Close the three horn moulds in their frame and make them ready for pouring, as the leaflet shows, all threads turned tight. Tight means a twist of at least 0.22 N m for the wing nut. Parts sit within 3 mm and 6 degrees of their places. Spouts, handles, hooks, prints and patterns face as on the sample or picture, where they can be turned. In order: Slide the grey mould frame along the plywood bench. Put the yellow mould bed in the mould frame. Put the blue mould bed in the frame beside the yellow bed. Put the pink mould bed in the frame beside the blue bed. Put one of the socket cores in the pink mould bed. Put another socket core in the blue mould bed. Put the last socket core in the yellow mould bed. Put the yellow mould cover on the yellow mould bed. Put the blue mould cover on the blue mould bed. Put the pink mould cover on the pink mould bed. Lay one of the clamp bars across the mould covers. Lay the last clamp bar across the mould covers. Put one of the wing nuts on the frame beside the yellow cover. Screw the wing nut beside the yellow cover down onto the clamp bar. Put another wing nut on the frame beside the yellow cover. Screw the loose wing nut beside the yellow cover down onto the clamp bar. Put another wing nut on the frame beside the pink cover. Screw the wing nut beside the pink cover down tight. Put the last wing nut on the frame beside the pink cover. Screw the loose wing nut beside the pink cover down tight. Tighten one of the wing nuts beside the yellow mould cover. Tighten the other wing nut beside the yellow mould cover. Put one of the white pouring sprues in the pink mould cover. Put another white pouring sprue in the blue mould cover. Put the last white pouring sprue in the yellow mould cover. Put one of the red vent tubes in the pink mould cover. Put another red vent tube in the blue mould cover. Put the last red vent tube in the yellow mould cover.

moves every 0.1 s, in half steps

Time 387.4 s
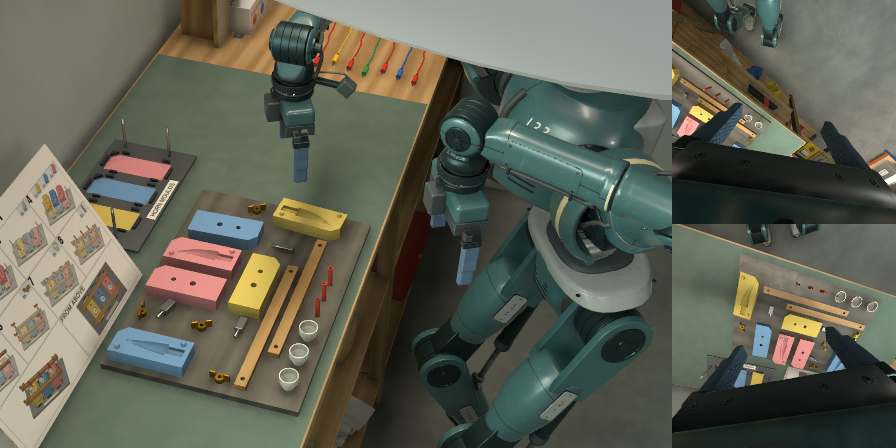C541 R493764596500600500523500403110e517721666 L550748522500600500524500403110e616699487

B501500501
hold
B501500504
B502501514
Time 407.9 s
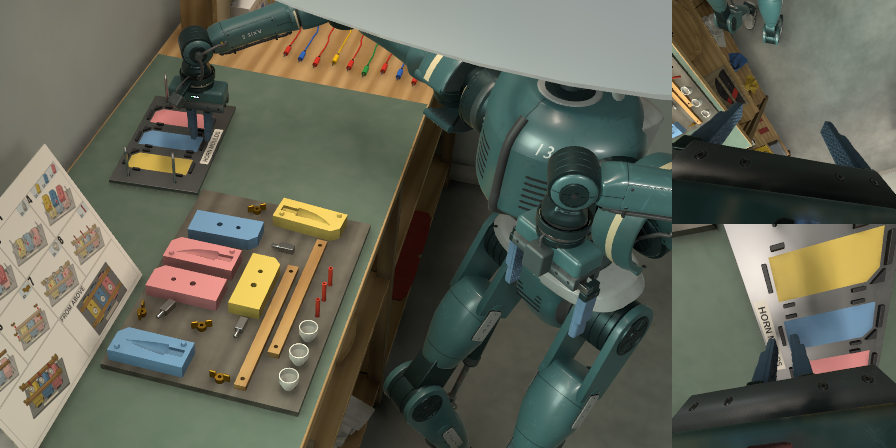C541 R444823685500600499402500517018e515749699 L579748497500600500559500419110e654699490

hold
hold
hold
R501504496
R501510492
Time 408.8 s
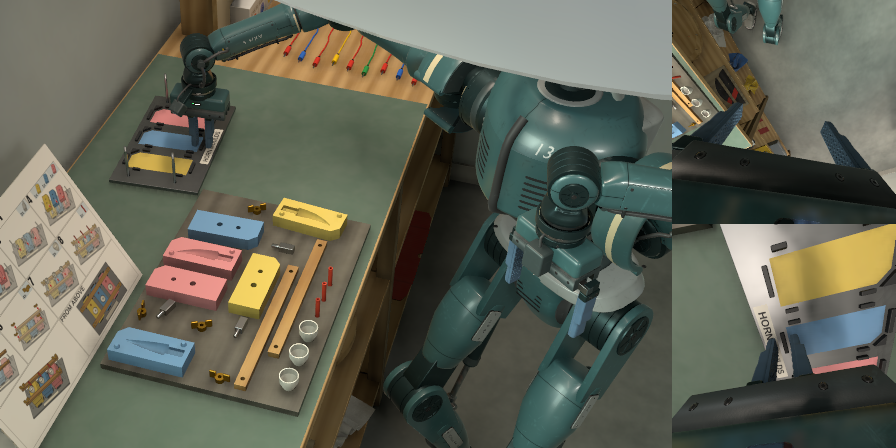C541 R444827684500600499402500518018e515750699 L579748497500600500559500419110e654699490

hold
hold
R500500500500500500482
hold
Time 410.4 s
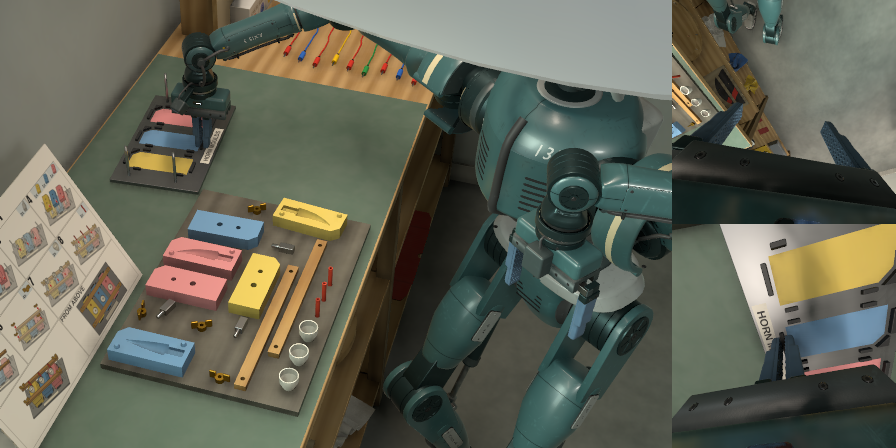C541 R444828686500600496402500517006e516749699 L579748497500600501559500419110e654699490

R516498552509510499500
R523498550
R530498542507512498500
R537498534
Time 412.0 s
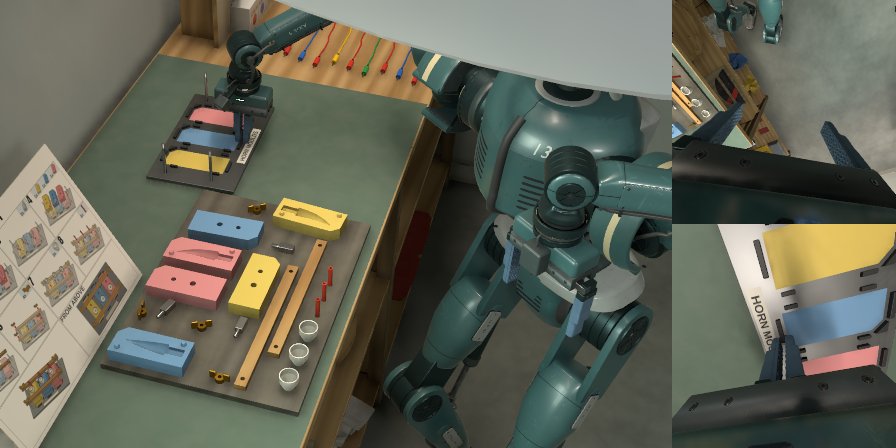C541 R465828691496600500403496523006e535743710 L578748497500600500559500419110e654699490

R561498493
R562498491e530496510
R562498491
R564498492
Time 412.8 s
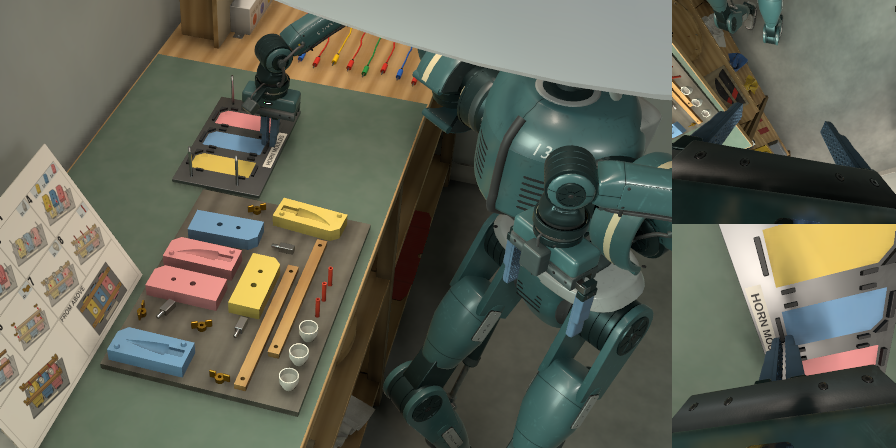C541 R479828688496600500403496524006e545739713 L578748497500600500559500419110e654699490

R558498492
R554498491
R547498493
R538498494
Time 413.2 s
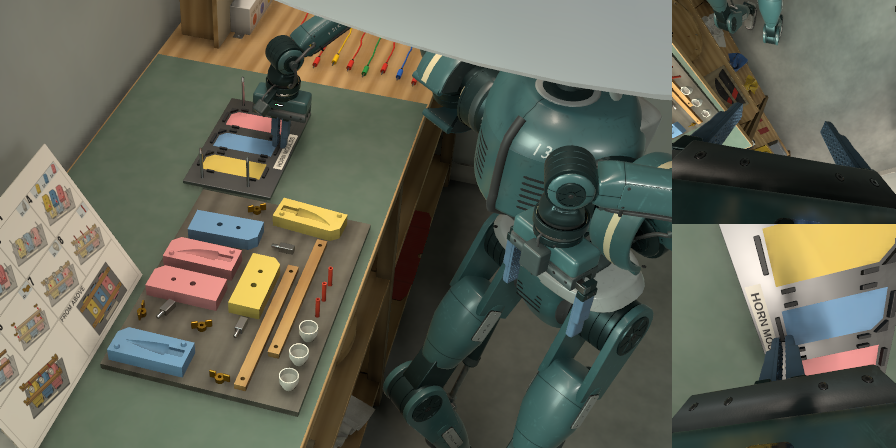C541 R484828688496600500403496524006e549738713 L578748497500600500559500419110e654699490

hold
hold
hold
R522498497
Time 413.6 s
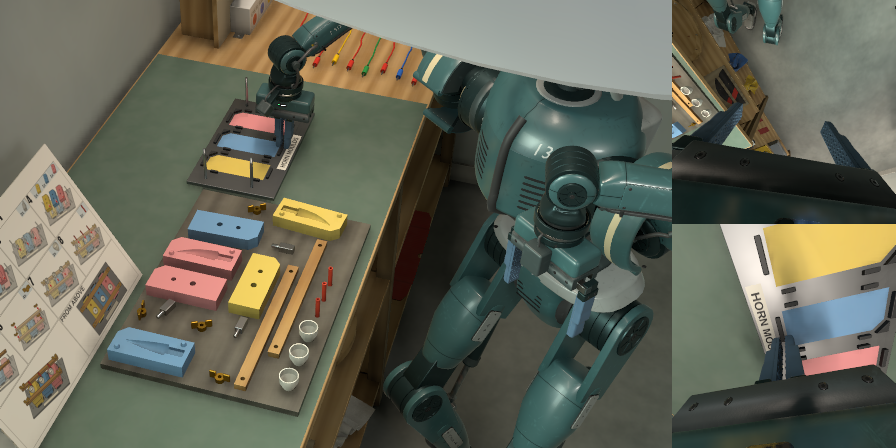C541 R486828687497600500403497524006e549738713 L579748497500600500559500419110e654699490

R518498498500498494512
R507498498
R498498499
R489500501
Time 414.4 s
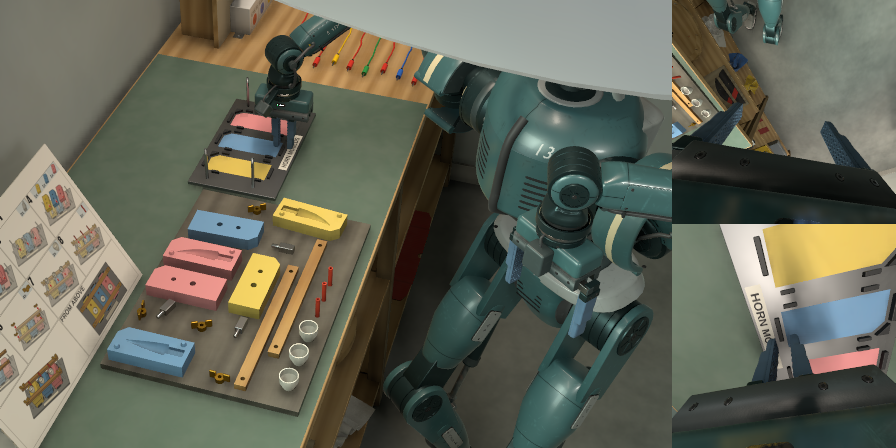C541 R486828687500600500403500523018e548738713 L579748497500600500559500419110e654699490

R500500500
hold
hold
R500490500
R500480500
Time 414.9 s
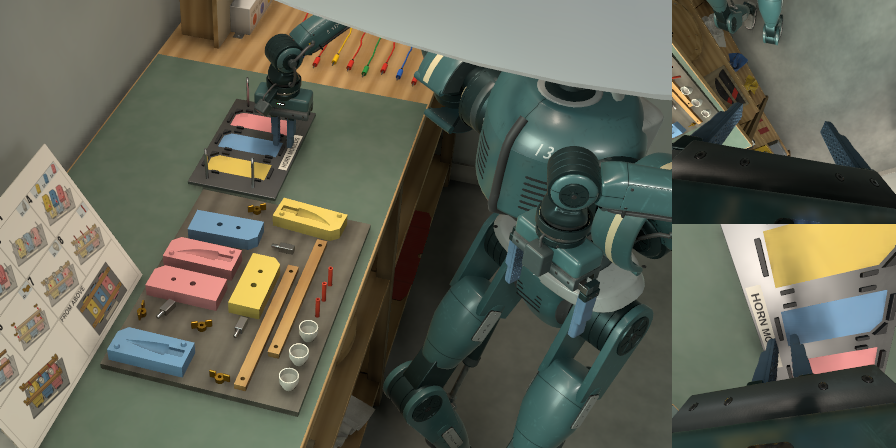C541 R486826687500600500403500523018e548738713 L579748497500600500559500419110e654699490

R502478501e512500502
R500480500e511506504
R500486500e509504503
Re502500501
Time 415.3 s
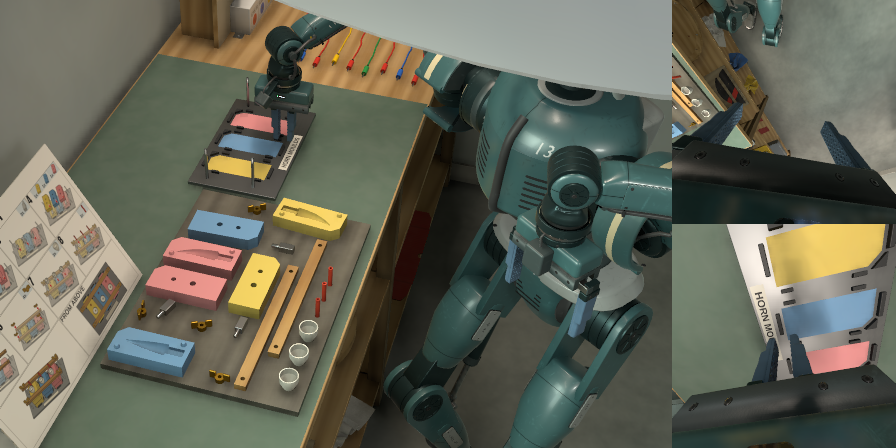C541 R486823687500600500403500523018e550738714 L579748497500600500559500419110e654699490

hold
hold
hold
B503504497
B509511490
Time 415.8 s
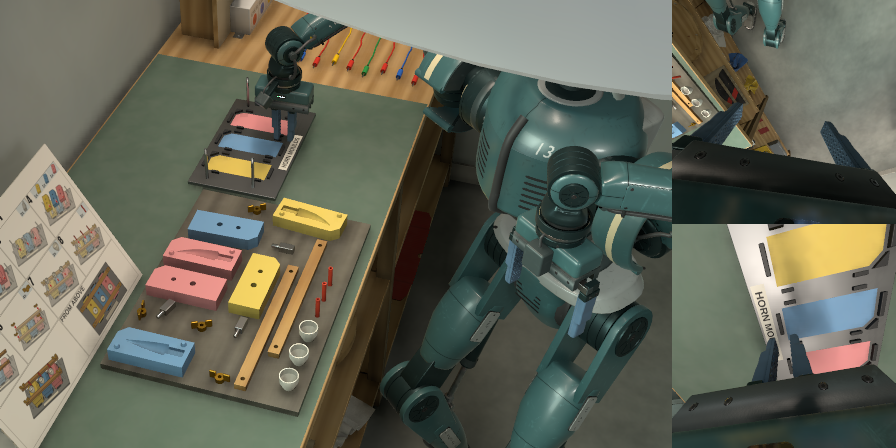C541 R486823687500600500403500523018e551738713 L579748497500600500559500419110e654699489

B515518483
B520523478
B524528474
B526531471
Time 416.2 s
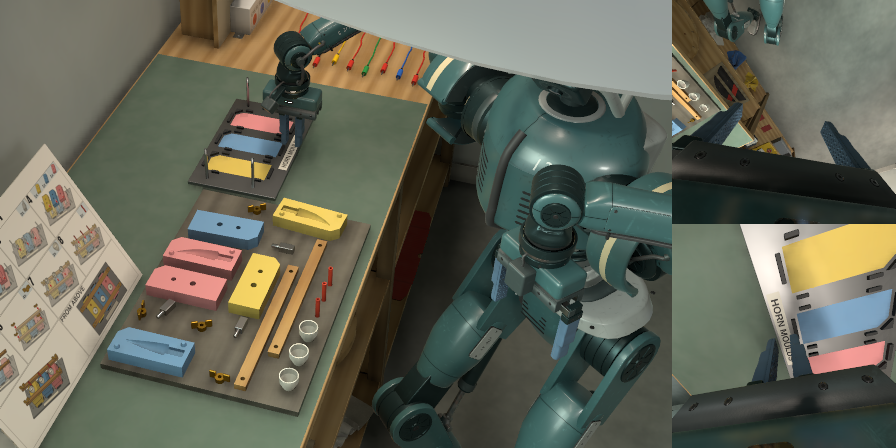C541 R491823682500600500404500529018e557738704 L571748486500600500554500416110e645699474

B527532470
B526530471
B523527474
B520523478
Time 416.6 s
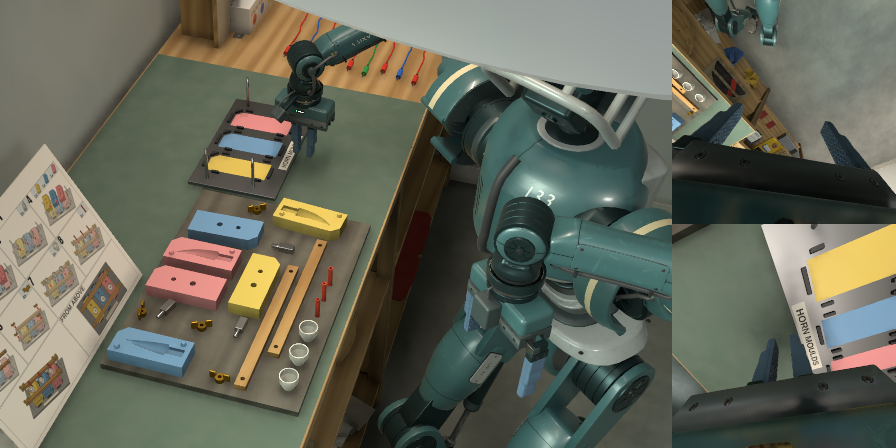C541 R497823674500600500407500538018e565738690 L559748472500600500546500411110e632699453

B515518483
B509511489
hold
hold
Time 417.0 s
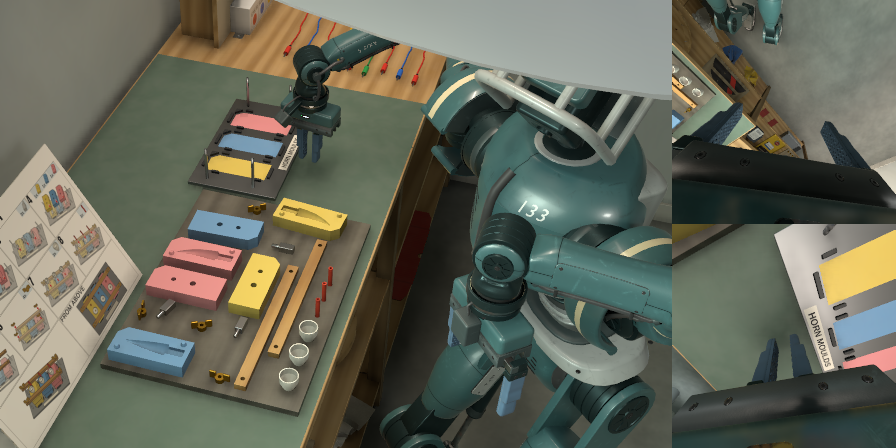C541 R499822671500600500409500541018e567738685 L554748466500600501543500410110e627699445

hold
hold
hold
hold
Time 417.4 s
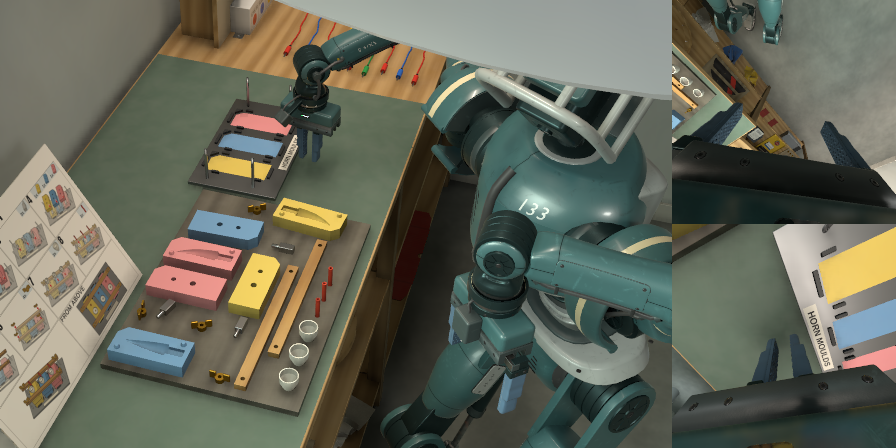C541 R499823671500600500409500541018e567738685 L555748467500600500543500410110e627699446

hold
R500496500
R501488498500498500540
R500478487500490500540
R501472473500480500540
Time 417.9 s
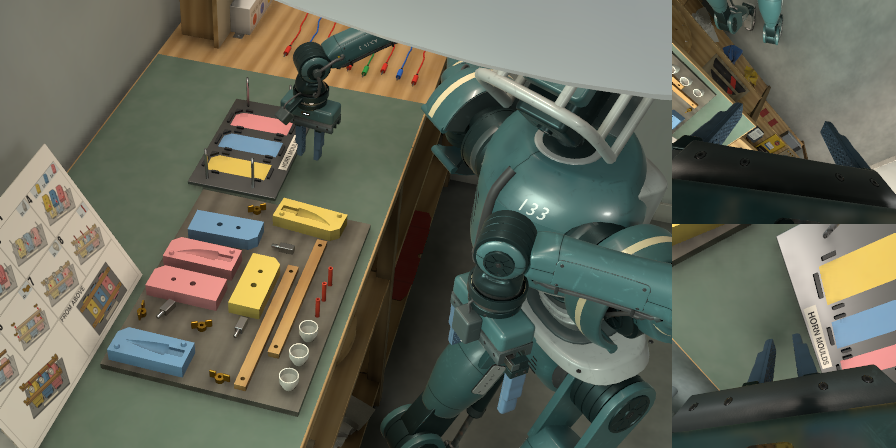C541 R499820670500600500407500538029e568738685 L555748467500600500543500410110e627699446

R501474452500458500540
R503480434500438500500
R503488429500428500500e483506501
R501492433500426500500e478512501
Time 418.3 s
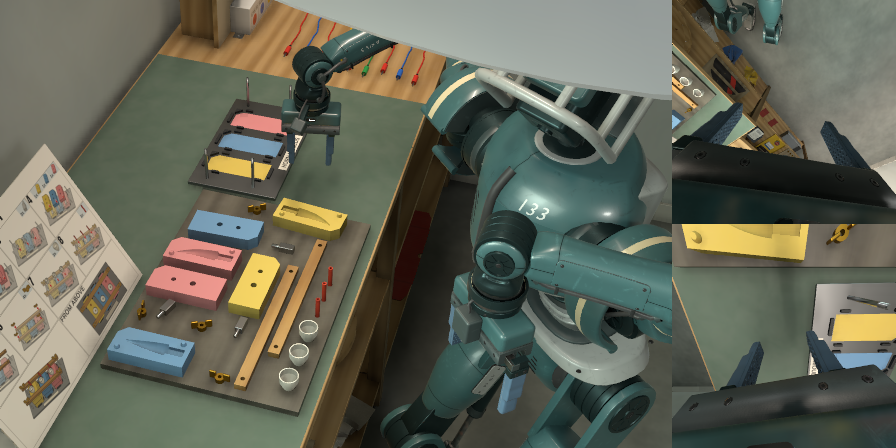C541 R500815657500600500400500497065e566737685 L555748467500600500543500410110e627699446

R501494435500424500500e476510502
R501494439500426500500e469506498
R503494440501428498500e468506500
R503494435501426498500e461512497
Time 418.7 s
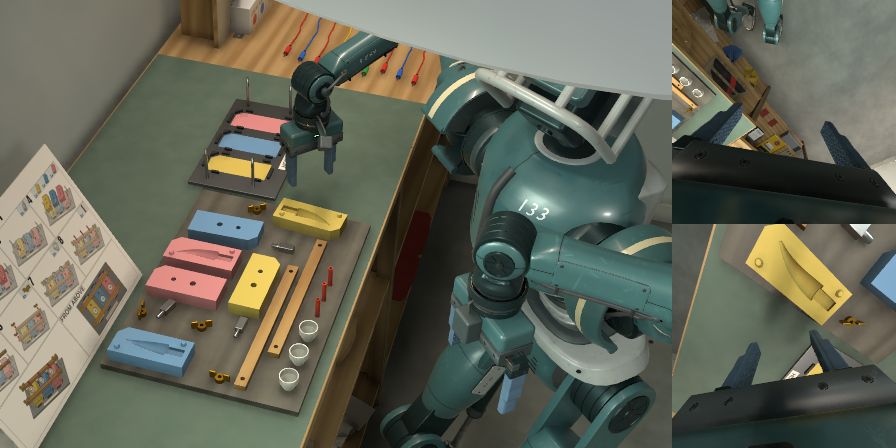C541 R500814643500600501418501443069e560740685 L555748467500600500543500410110e627699446

R501496433498426499500
R504500432498430499500
R502504437500444500500
R501510452500460500500
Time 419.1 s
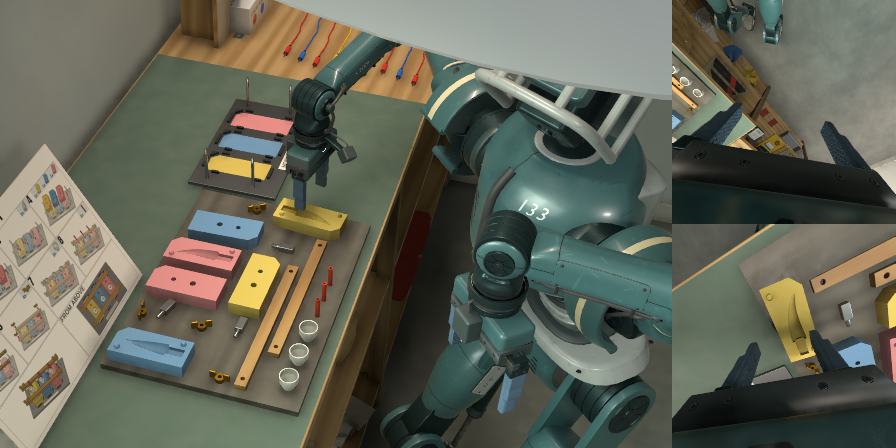C541 R501814629500600501457500410069e549742684 L555748467500600500543500410110e627699446

R501514473500478500500
R501514492
hold
hold
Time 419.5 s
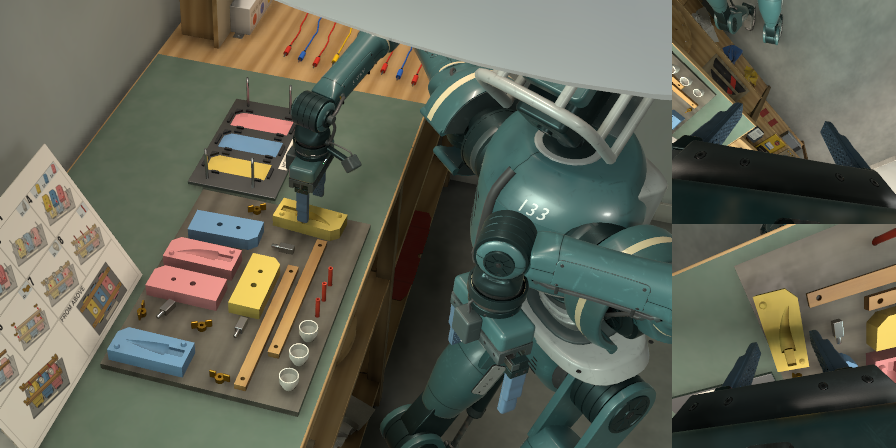C541 R501816625500600501466501406069e546743683 L555748467500600500543500410110e627699446

hold
hold
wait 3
R501508498
R499518497498500499500
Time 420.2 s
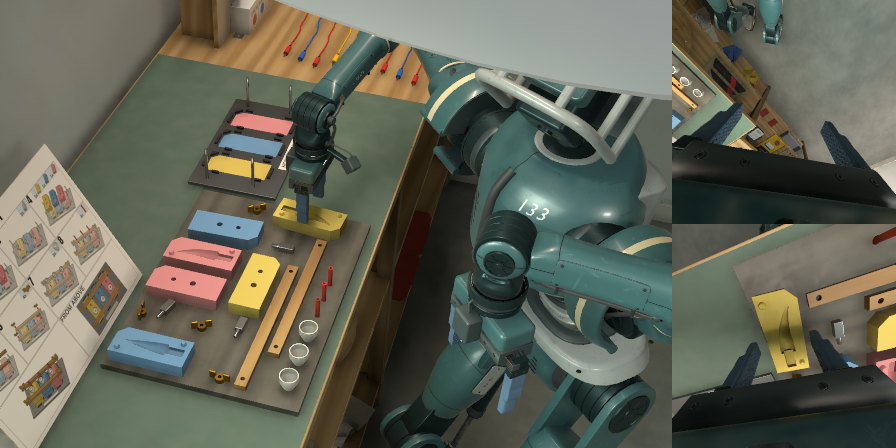C541 R501817625500600500466500406069e546743683 L555748467500600500543500410110e627699446

R499530497
R500536500
R500528500
R500516500
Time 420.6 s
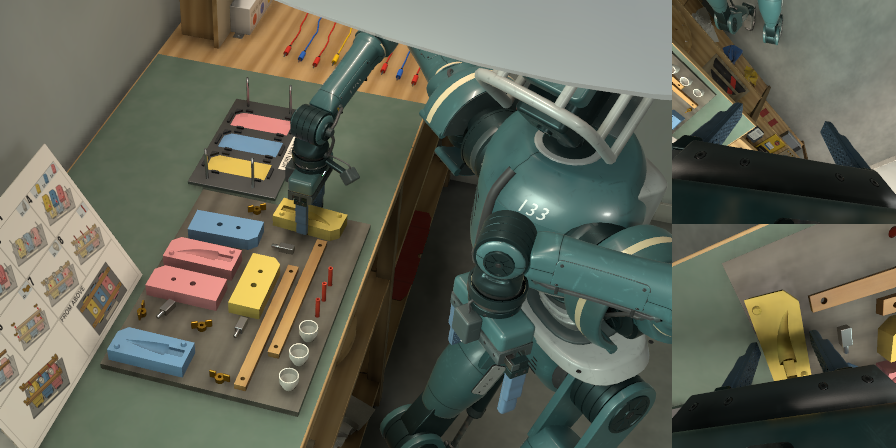C541 R501824625500600500466500406069e543744682 L555748467500600500543500410110e627699446

R500506500
hold
hold
R500500500500500500460
R500500500500500500460
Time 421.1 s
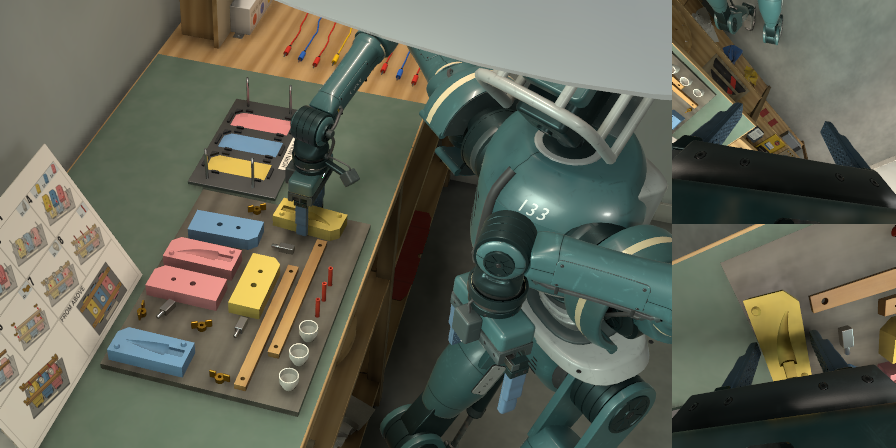C541 R501824625500600500465500406065e543744682 L555748467500600500543500410110e627699446

R500500500500500500460
R500500500500500500460
R500500500500500500490
R500500500500500500490
R500500500500500500490
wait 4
R500496500
R499490502
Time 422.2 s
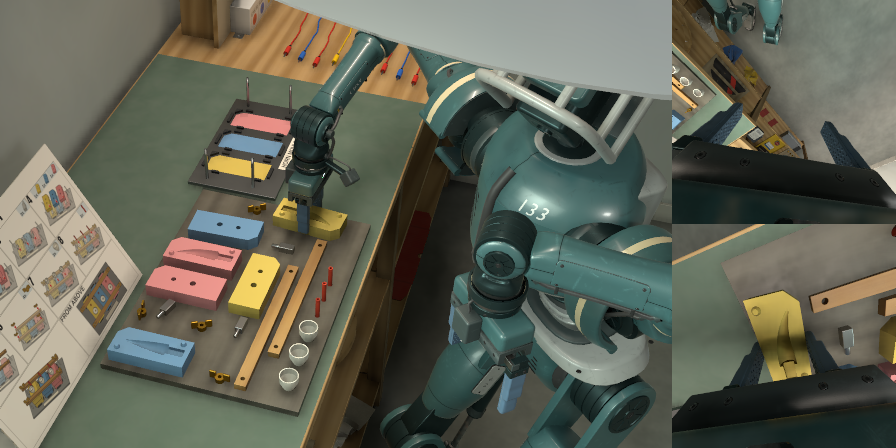C541 R501824625500600500465500406055e543744682 L555748467500600500543500410110e627699446

R500478513500508500500
R499472527500522500500
R498474556500550500500e553486512
R497484583502576501500e566486512
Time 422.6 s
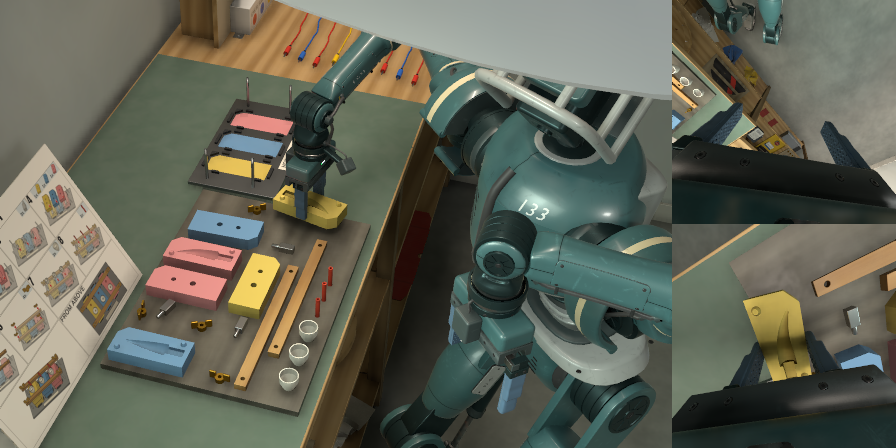C541 R500819632500600500447500415055e550741684 L555748467500600500543500410110e627699446

R498492588502588501500e561484508
R497496583500590500500e553486505
R497496579500592500500e544488502
R496498575502592501500e534492501
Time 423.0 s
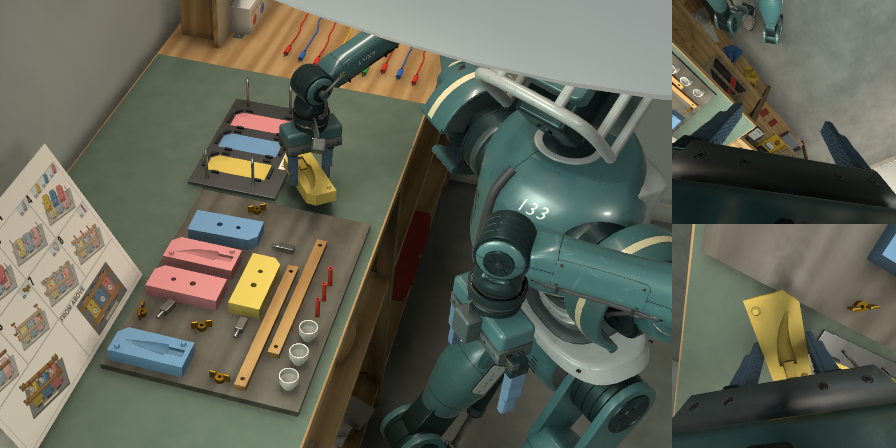C541 R500818651500600499405500468055e562738685 L555748467500600500543500410110e627699446

R493498571502592501500e523494499
R486498567500592500500e513498500
R476498564500592500500e496506501
R466498558502590501500
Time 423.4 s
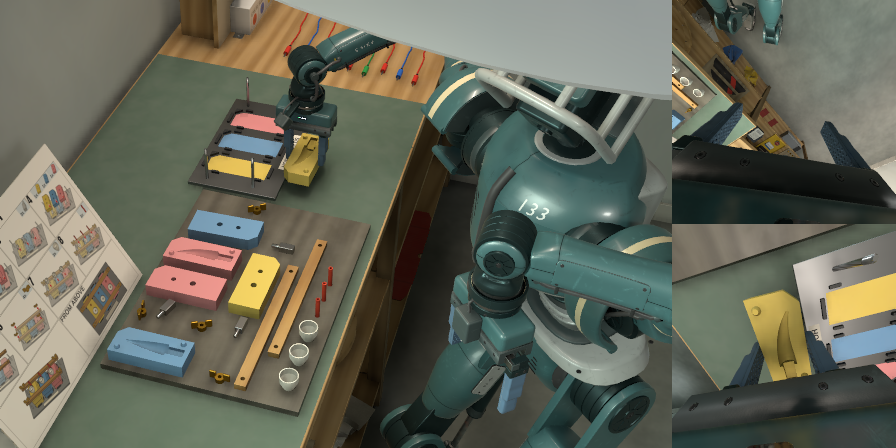C541 R497818666500600500407501538055e565738685 L555748467500600500543500410110e627699446

R453498545502592501500
R440498528500592500500
R429496510500592500500e441520495
R422498495500592500500e431528492
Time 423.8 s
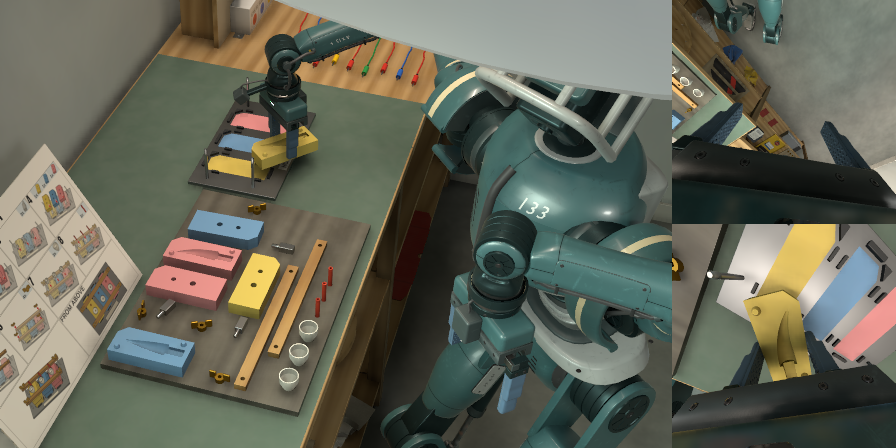C541 R484818673501600500454501589055e555741684 L555748467500600500543500410110e627699446

R419498483500590500500
R416500480502586501500
R430508483502568501500
R451514488500546500500
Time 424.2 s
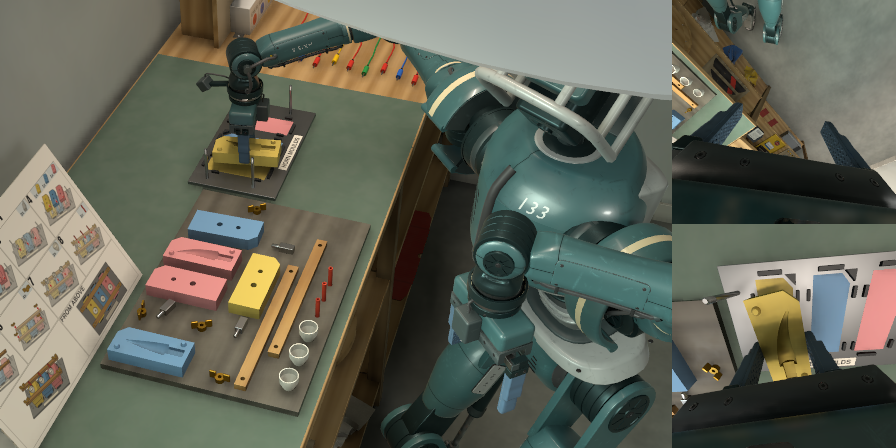C541 R467819669501600500514500599055e538746681 L554748467500600500543500410110e627698446

R477514494499524502500
R492512497
hold
hold
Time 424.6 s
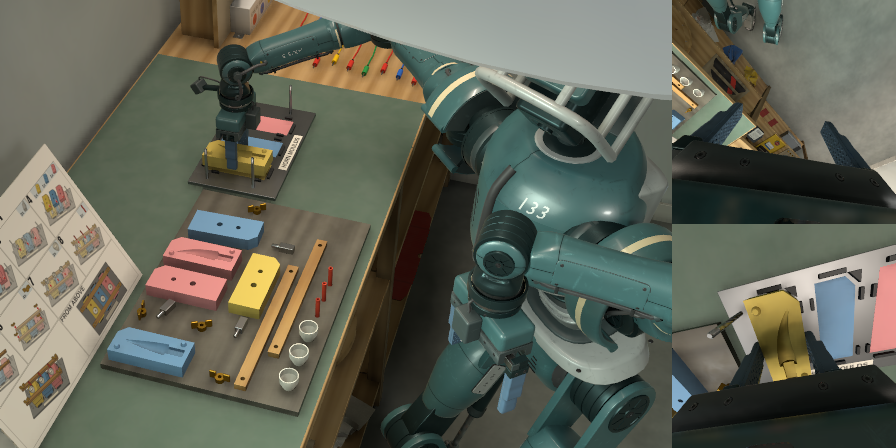C541 R463822668500600499525501597055e535747679 L555748467500600500543500410110e627698446

hold
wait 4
R502500501
R501504503502500501500
R499506502
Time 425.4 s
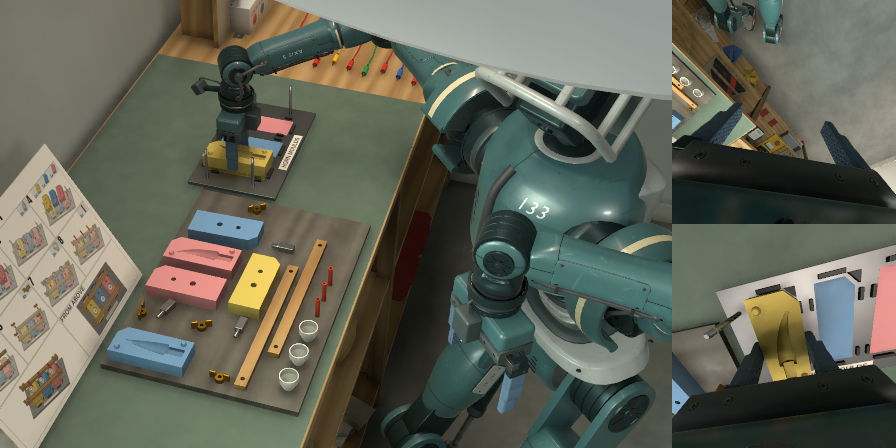C541 R464823669500600500525500597055e535747679 L555748467500600500543500410110e627698446

R500504500
hold
R500500500
R500500500
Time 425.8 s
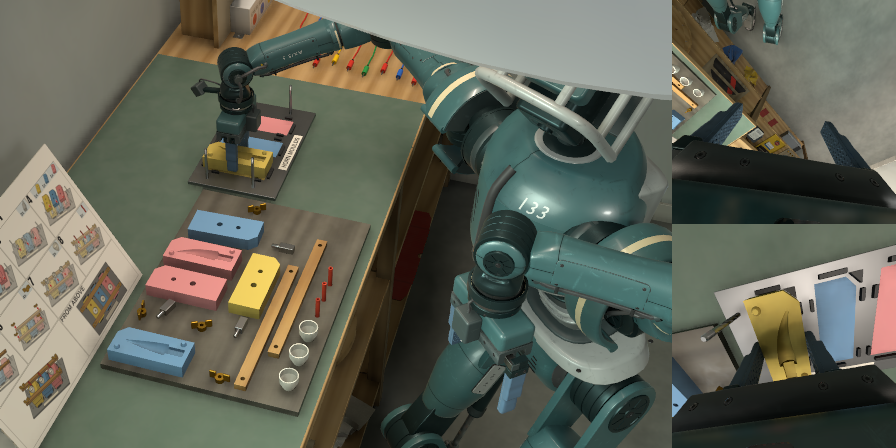C541 R464824669500600500525500597055e535747679 L555748467500600500543500410110e627698446

R499500497
R501500498
R502500501
R502504501
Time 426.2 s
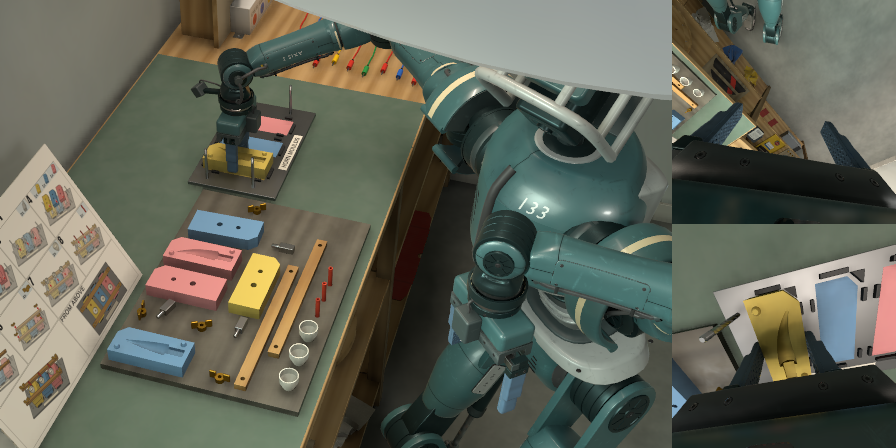C541 R464824669500600500525500597055e535747679 L555748467500600500543500410110e627698446

R500508500
R500506500
hold
hold
R500502500500502500510
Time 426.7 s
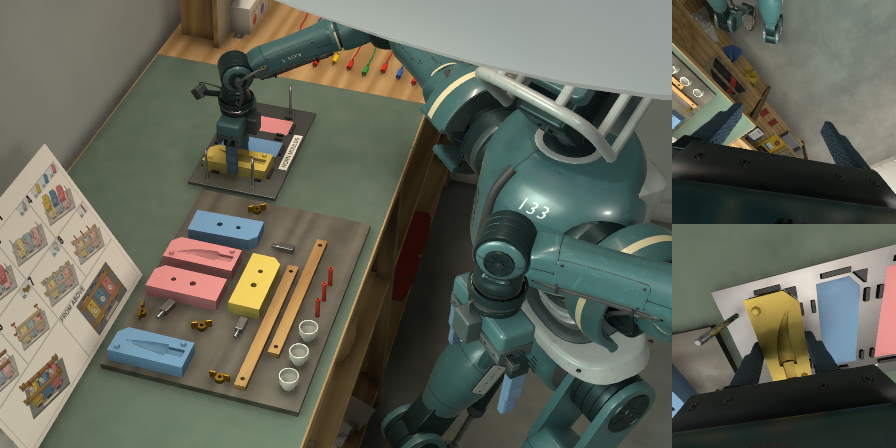C541 R464825669500600500525500597055e535747679 L555748467500600500543500410110e627698446

R500502500500502500507
hold
hold
hold
hold
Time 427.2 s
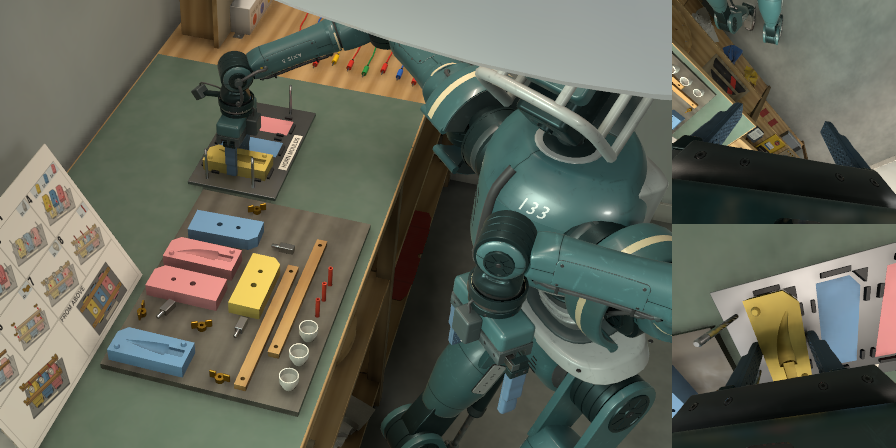C541 R464826669500600500526500597062e534747679 L555748467500600500543500410110e627698446

R500494500
R500488500
R500478500
R498470493500500500507
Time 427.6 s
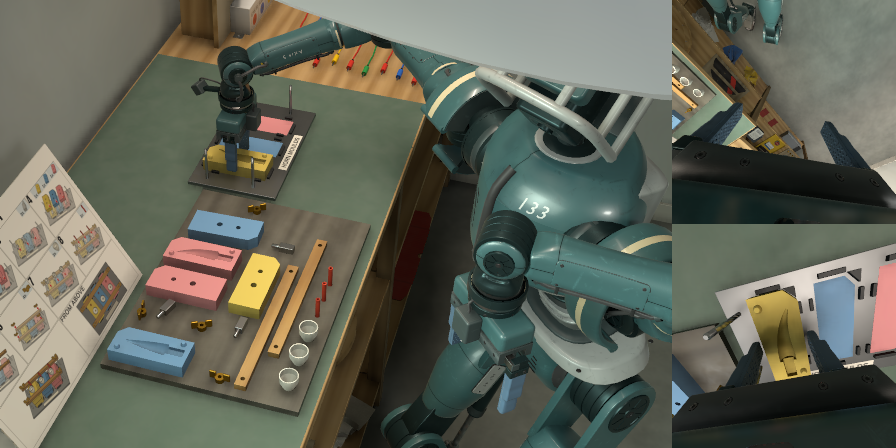C541 R464822668500600500526500597062e535747679 L555748467500600500543500410110e627698446

R493466459
R486466423
R481478399
R481490388
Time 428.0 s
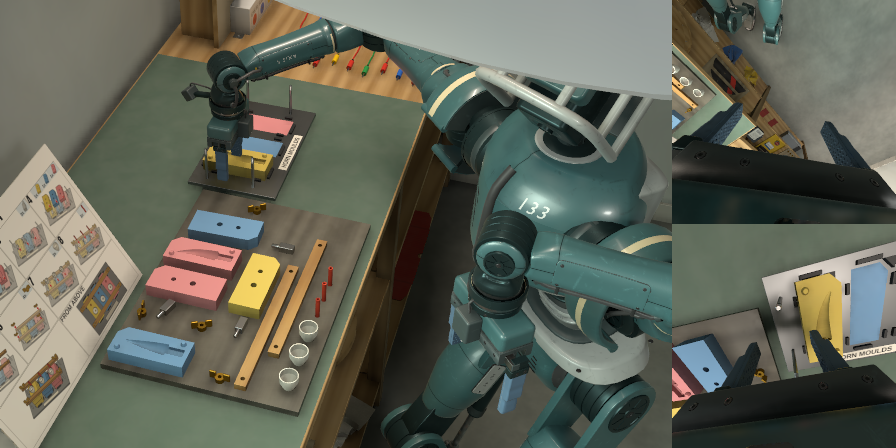C541 R460816651500600500525500597069e531748678 L555748467500600500543500410110e627698446

R481496386
R481496388
R479496385
R479496387
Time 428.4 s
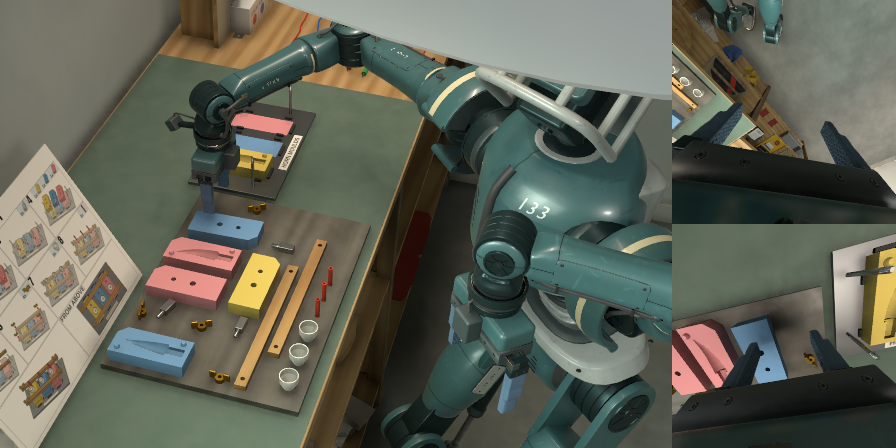C541 R456815626500600501526500597069e519752670 L555748467500600500543500410110e627698446

R479496385
R481496388e438508439
R479496385e439508431
R479494387e441510423
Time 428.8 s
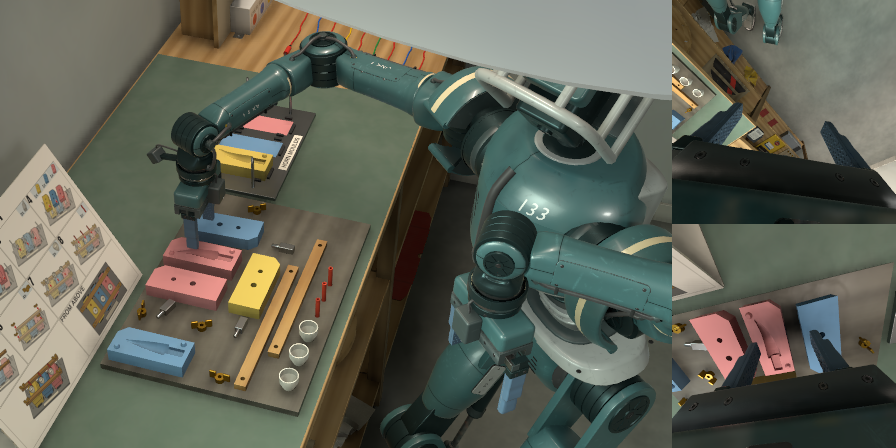C541 R451814600500600501526499597069e505755656 L555748467500600500543500410110e627699446

R479496385
R481496388498502499500
R481496386
R479496385
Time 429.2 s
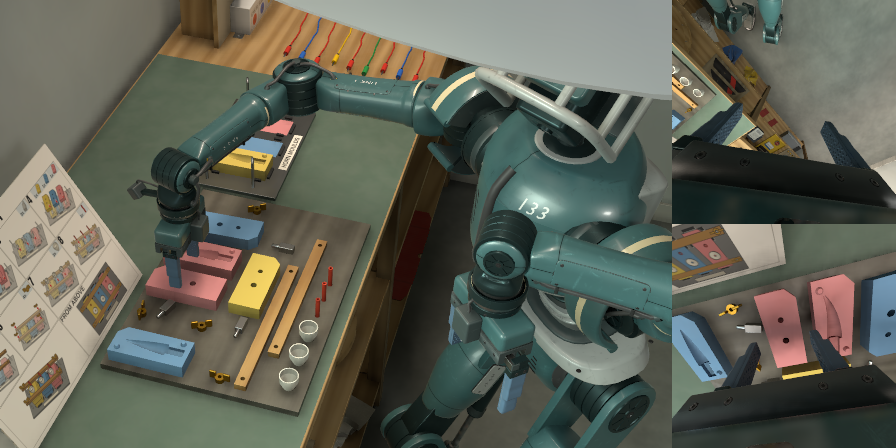C541 R447813575501600500527500596069e494757637 L555748467500600500543500410110e627699446

R479496387
R481496388
R481498388
R481500394
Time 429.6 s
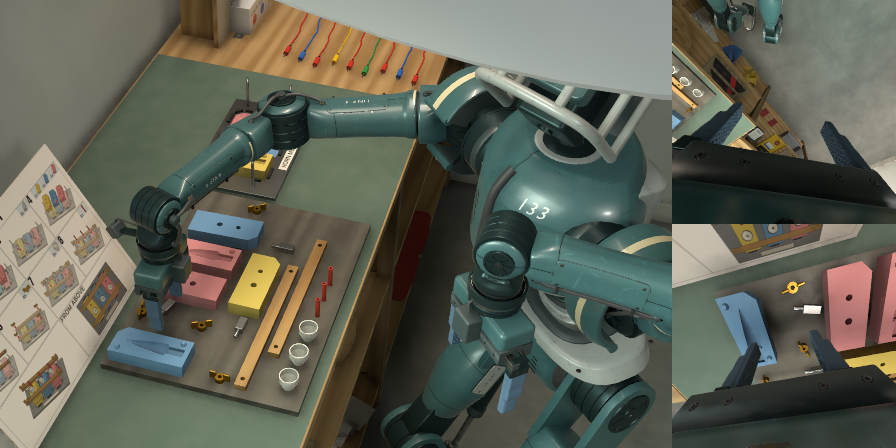C541 R443813550501600500527500596069e489757613 L555748467500600500543500410110e627699446

R486506417
R489512444
R494516475
R498514493
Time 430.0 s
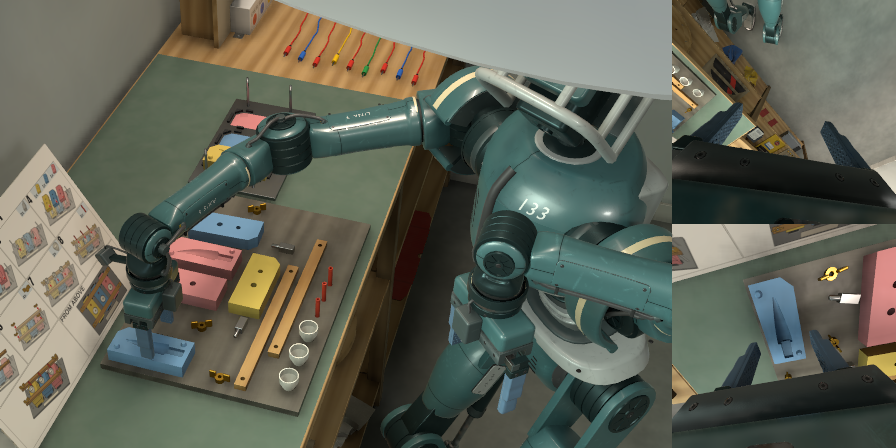C541 R441815540501600500526500596069e489758597 L555748467500600500543500410110e627699446

R497508501
hold
R500502500
hold
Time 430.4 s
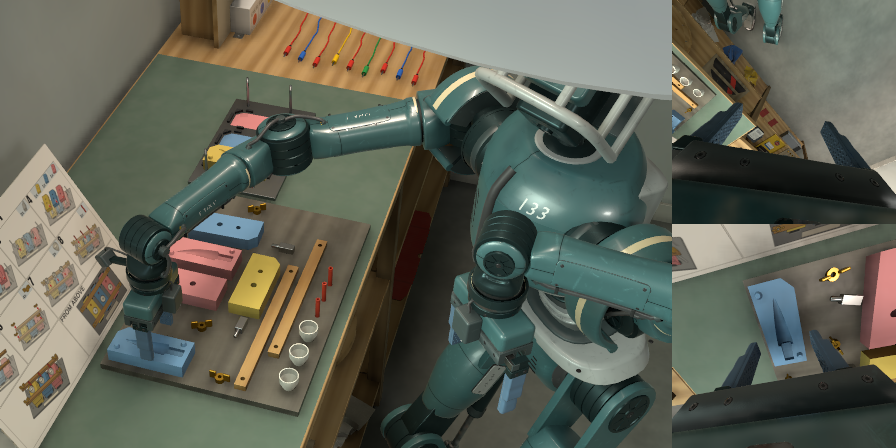C541 R441816540501600500526500596069e489758597 L555748467500600500543500410110e627699446

hold
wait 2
R500504500
R498510499
R498520499
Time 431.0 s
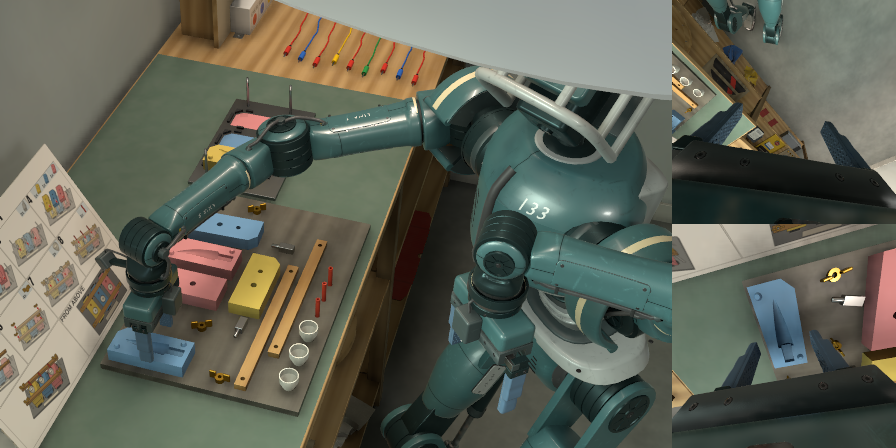C541 R440818540501600500527500596069e490759597 L555748467500600500543500410110e627699446

R500528500501500503500
R500530500
R500526500500500500500
R500518500
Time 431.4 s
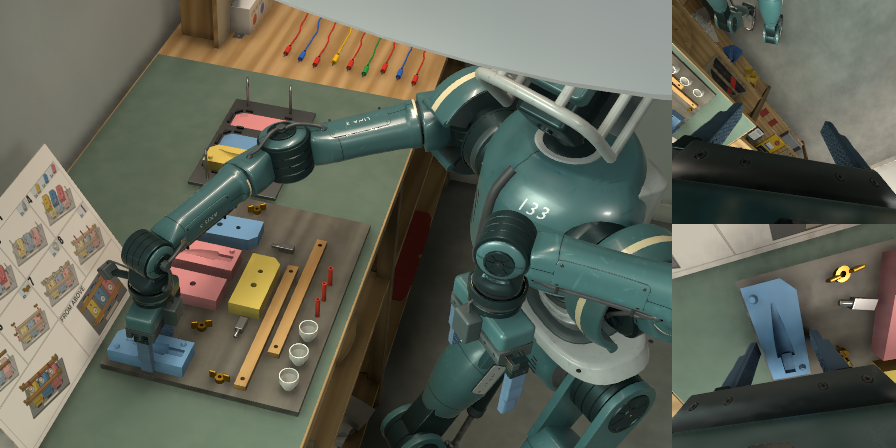C541 R440824540500600500527500596069e490761596 L555748467500600500543500410110e627699446

R500510500
hold
hold
R500500500500500500460
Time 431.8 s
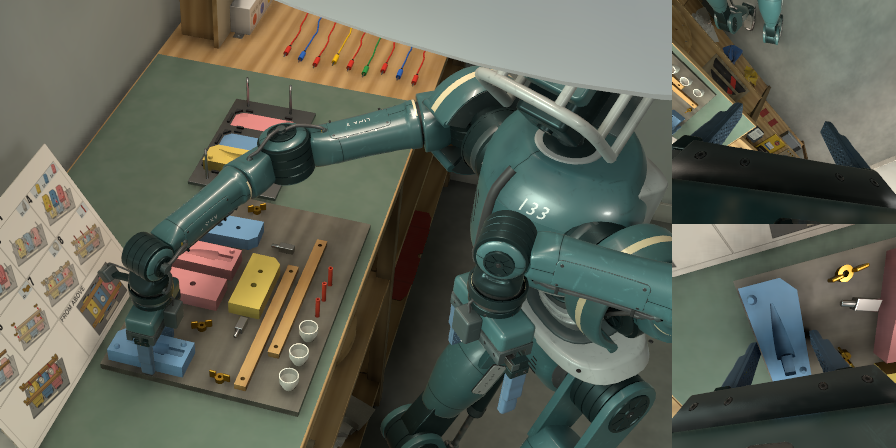C541 R440824540500600500527500596069e490762596 L555748467500600500543500410110e627699446

R500500500500500500460
R500498500500500500460
R500498500500500500460
R500498500500500500490
R500498500500500500490
R500498500500500500490
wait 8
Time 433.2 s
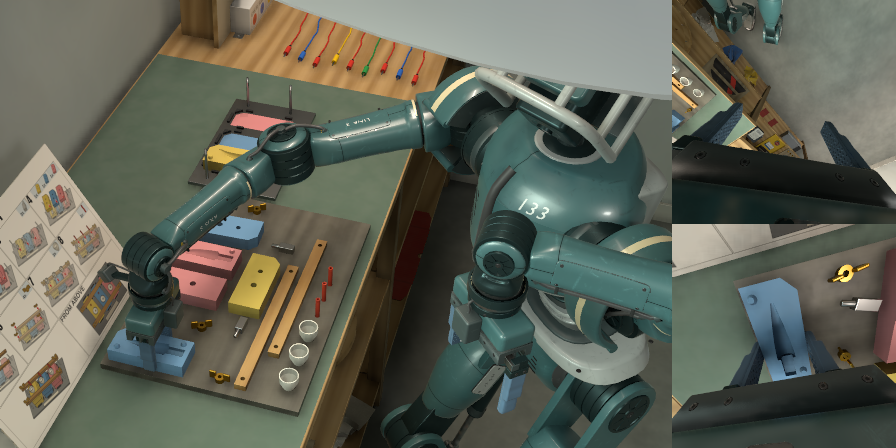C541 R440824540500600500527500596055e490762596 L555748467500600500543500410110e627699446

R500492500
R500484500
R501466503
R502446507
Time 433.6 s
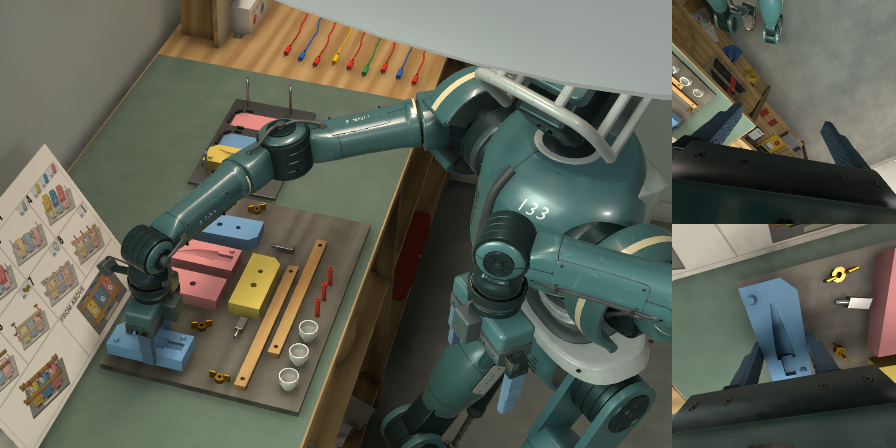C541 R440819540500600500526500596055e490760597 L555748467500600500543500410110e627699446

R506422527
R512412553
R518432584
R523464607
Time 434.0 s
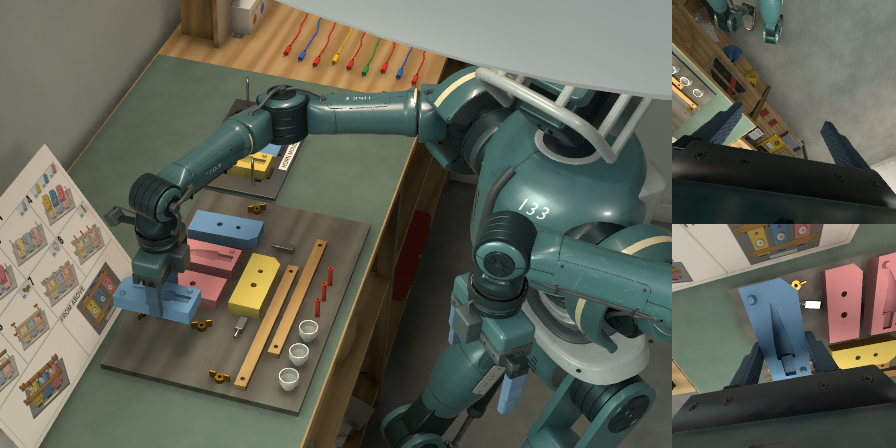C541 R443804554499600500526500596055e488754612 L555748467500600500543500410110e627699446

R524488616
R526498618
R527500621
R525498620
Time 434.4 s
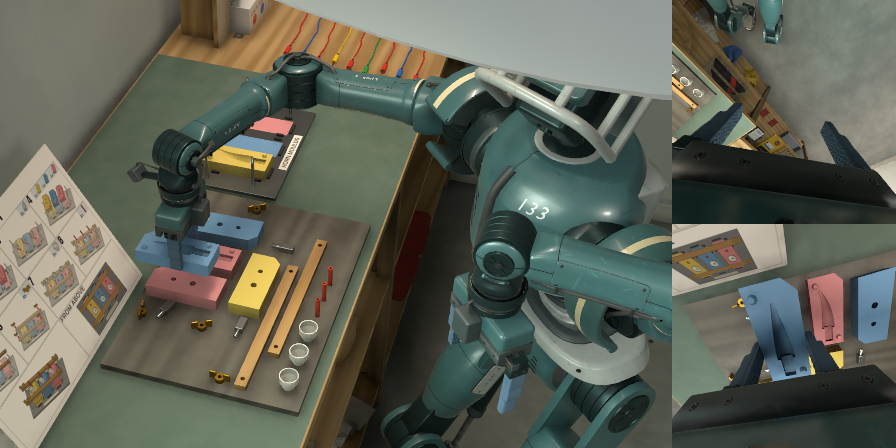C541 R449803580499600500526500596055e494754637 L555748467500600500543500410110e627699446

R525500620
R525500620501498498500
R526498618
R526498618
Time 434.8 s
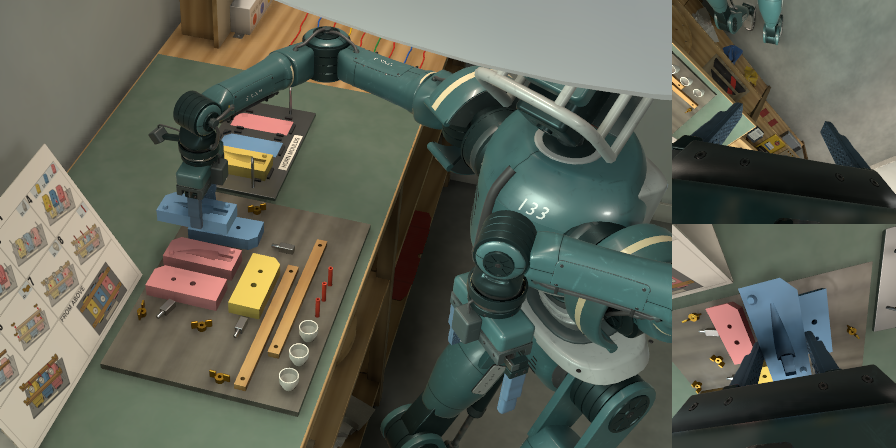C541 R454803607500600500526500597055e506753658 L555748467500600500543500410110e627699446

R526498618500500500500
R524498618
R524498618
R526498618
